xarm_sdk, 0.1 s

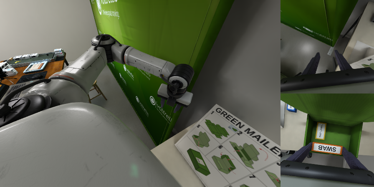R 151 -563 923, 20 -7 -98, -31 -95 0, 117. L 463 203 962, 28 14 -95, 34 -94 -4, 60. Base. Head 48 42. Camera 126 62 1364, 50 55 -67, 74 -67 0
right.set_servo_cartesian([150.7, -563.3, 922.7, 179.8, -12.3, -17.9])
right.set_gripper_position(775)
left.set_servo_cartesian([463.2, 202.7, 961.9, -177.4, -18.3, 18.9])
left.set_gripper_position(397)
base.move(0.0, 0.0, 0.0)
head.move(48.1, 42.0)

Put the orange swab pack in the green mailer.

right.set_servo_cartesian([150.8, -563.0, 913.6, 179.9, -12.3, -17.8])
right.set_gripper_position(717)
left.set_servo_cartesian([463.3, 202.7, 962.1, -177.4, -18.3, 18.9])
